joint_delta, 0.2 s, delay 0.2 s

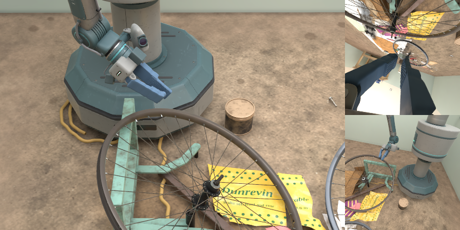R joints 13 87 109 -70 -58 -27, 446 110 399, 31 75 -59, -95 30 -12, 14. Torso joints 10. Camera 1488 171 1285, -73 -3 -68, -2 100 -2

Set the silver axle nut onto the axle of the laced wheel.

R338513427738559489495
